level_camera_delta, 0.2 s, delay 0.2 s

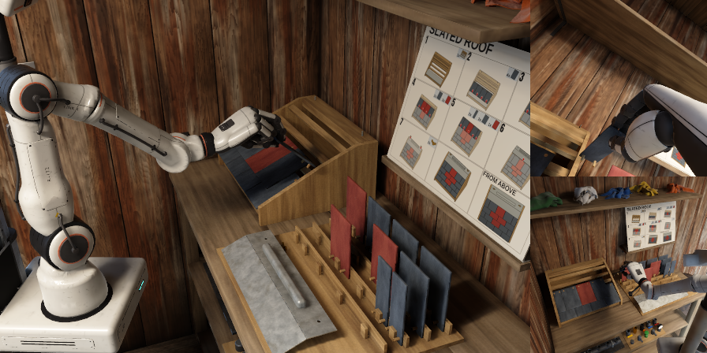R 2 639 1461, 76 55 35, 54 -83 14, 0, tips 21 55 176, 33 76 179, 9 77 178, -14 61 79, -31 59 72. Base. Camera 928, -2 46 89, 100 4 0

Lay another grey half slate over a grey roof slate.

R488526546505502477500t503526489i497485494m498488494r500500500l501500500 B500500500
